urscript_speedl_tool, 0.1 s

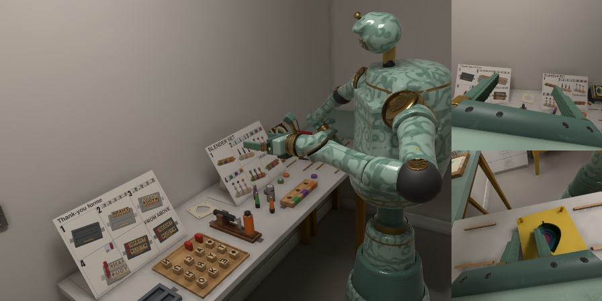R 544 787 1857, 57 69 -46, -62 -1 -79, 30. L 59 403 1077, -71 7 70, 70 11 71, 110. Base. Camera 837, -5 37 93, 99 12 0

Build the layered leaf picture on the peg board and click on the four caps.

speedl(in_tool([-0.012, 0.002, 0.009, 0.00, 0.00, 0.00]), a=5) # right
rq_move(191) # right
speedl(in_tool([0.000, 0.000, 0.000, 0.00, 0.00, 0.00]), a=5) # left
rq_move(0) # left
set_base([0.000, 0.000, 0.00])
